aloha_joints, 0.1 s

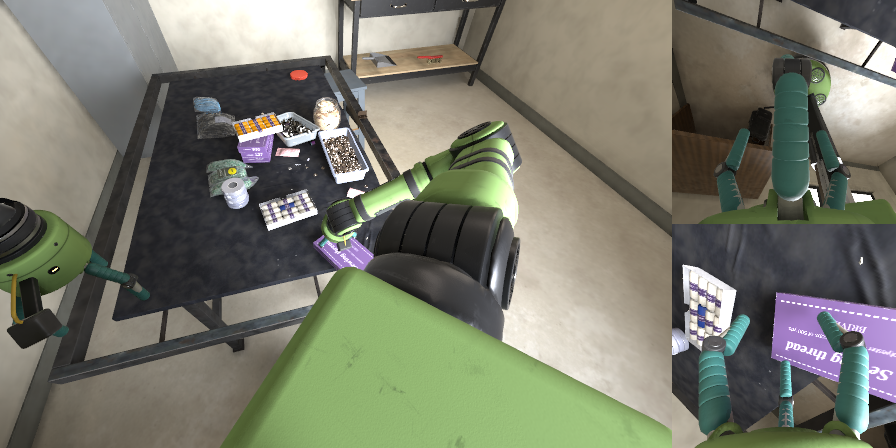R joints -23 77 -22 116 21 -59 -55, 334 -466 58, 33 -34 -88, -91 -36 -20, 84. L joints 93 9 -83 88 93 -98 79, 454 -31 335, 0 0 -100, 0 -100 0, 102. Torso joints 788. Camera 88 -64 709, 31 -53 -79, -86 -51 0
[1.622, 0.162, -1.445, 1.528, 1.617, -1.707, 1.376, 1.00, -0.404, 1.340, -0.379, 2.025, 0.364, -1.023, -0.952, 0.82, 0.788]

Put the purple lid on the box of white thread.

[1.622, 0.162, -1.445, 1.531, 1.617, -1.706, 1.377, 1.00, -0.528, 1.170, -0.404, 2.195, -0.045, -1.321, -0.701, 0.77, 0.788]
